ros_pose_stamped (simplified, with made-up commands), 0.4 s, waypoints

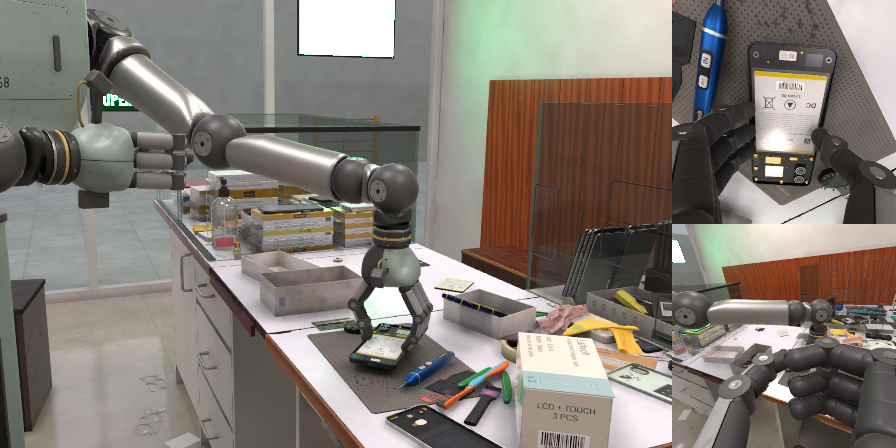R 516 -124 332, 34 94 -7, 94 -34 -1, 0, tips 0 0 145, 23 11 108, 0 12 108, -23 11 108. L 719 128 40, -1 1 -100, -100 -1 1, 54, tips 0 36 145, 23 -36 147, 0 -36 146, -23 -35 147. Camera 1013 -813 417, -37 91 -20, 92 38 1
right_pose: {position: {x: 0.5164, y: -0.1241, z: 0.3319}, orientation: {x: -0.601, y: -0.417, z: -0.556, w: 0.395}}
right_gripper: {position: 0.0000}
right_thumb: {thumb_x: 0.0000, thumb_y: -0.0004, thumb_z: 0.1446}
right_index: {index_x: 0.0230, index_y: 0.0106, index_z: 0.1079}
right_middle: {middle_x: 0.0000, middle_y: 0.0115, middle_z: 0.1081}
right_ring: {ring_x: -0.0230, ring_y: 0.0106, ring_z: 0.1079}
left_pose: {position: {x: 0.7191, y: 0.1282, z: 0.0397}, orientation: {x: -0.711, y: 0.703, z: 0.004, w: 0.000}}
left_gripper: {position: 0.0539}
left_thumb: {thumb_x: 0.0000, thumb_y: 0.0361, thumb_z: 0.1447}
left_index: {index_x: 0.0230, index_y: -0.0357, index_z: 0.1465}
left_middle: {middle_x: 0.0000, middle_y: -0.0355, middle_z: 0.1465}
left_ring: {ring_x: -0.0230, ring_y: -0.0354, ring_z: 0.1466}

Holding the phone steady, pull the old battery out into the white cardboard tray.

right_pose: {position: {x: 0.5165, y: -0.1233, z: 0.3319}, orientation: {x: -0.601, y: -0.417, z: -0.556, w: 0.394}}
right_thumb: {thumb_x: 0.0000, thumb_y: -0.0010, thumb_z: 0.1449}
right_index: {index_x: 0.0230, index_y: 0.0107, index_z: 0.1079}
right_middle: {middle_x: 0.0000, middle_y: 0.0113, middle_z: 0.1079}
right_ring: {ring_x: -0.0230, ring_y: 0.0107, ring_z: 0.1079}
left_pose: {position: {x: 0.7189, y: 0.1285, z: 0.0444}, orientation: {x: -0.710, y: 0.704, z: 0.005, w: 0.000}}
left_gripper: {position: 0.0393}
left_thumb: {thumb_x: 0.0000, thumb_y: 0.0116, thumb_z: 0.1382}
left_index: {index_x: 0.0230, index_y: -0.0242, index_z: 0.1445}
left_middle: {middle_x: 0.0000, middle_y: -0.0235, middle_z: 0.1445}
left_ring: {ring_x: -0.0230, ring_y: -0.0229, ring_z: 0.1446}
